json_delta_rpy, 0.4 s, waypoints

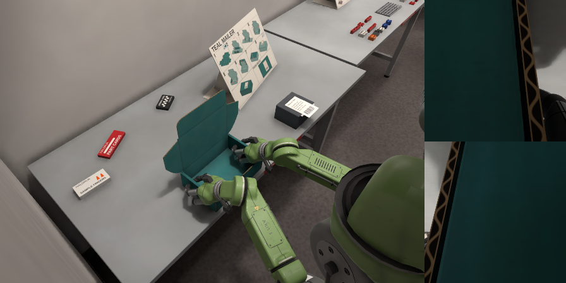R 561 -147 33, 77 -10 -62, 8 99 -7, 2, tips 18 -9 145, 18 9 141, -18 9 143, -18 -9 146. L 562 96 35, 76 6 -64, -6 100 3, 7, tips 18 7 146, 18 -15 145, -18 -14 145, -18 7 145. Base. Camera 103 462 893, 48 -48 -73, -73 -68 -2

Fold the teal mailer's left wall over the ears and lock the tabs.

{"right": {"position": {"x": 0.0, "y": -1.0, "z": -1.6}, "rotation": {"roll": 0.2, "pitch": -1.1, "yaw": 0.5}, "grip": 0.00, "thumb": {"thumb_x": 0.0, "thumb_y": -1.1, "thumb_z": 0.0}, "index": {"index_x": 0.0, "index_y": 0.2, "index_z": 0.1}, "middle": {"middle_x": 0.0, "middle_y": 0.2, "middle_z": 0.2}, "ring": {"ring_x": 0.0, "ring_y": -0.1, "ring_z": 0.1}}, "left": {"position": {"x": -1.0, "y": 2.6, "z": -3.9}, "rotation": {"roll": 0.4, "pitch": -0.1, "yaw": 0.0}, "grip": 0.06, "thumb": {"thumb_x": 0.1, "thumb_y": 0.7, "thumb_z": -0.2}, "index": {"index_x": 0.0, "index_y": -0.9, "index_z": -0.1}, "middle": {"middle_x": 0.0, "middle_y": -1.0, "middle_z": 0.0}, "ring": {"ring_x": 0.0, "ring_y": 0.6, "ring_z": -0.3}}, "base": {"forward": -0.1, "left": -0.1, "turn_left": 0.0}}
